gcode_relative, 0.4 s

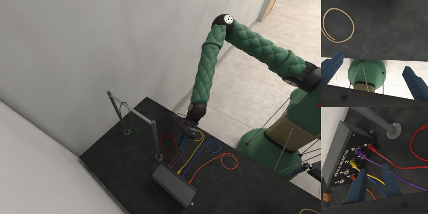R 878 -427 113, 69 17 -71, -36 -76 -53, 29. L 640 40 183, 0 0 -100, 0 -100 0, 110. Base. Camera 1134 -226 849, -37 -50 -79, -76 65 -5

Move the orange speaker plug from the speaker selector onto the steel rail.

T1 G91 G1 X-7.4 Y86.1 Z-15.6 A-15.1 B0.8 C15.0 S28.6
